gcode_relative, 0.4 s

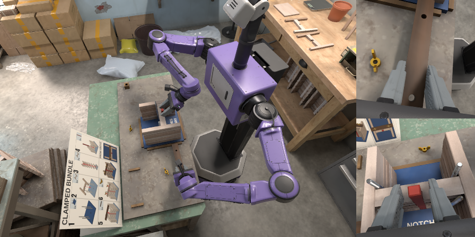R 425 -51 200, 71 -13 -69, -18 -98 0, 40. L 444 240 79, -10 -66 -74, -99 15 0, 31. Base. Camera 567 557 1042, -19 -52 -83, -93 38 -2

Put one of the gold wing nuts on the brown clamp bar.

T1 G91 G1 X1.3 Y9.2 Z34.3 A-3.2 B6.5 C11.1 S39.7
T2 G91 G1 X8.7 Y-5.6 Z55.5 A-0.3 B0.0 C-0.2 S21.2
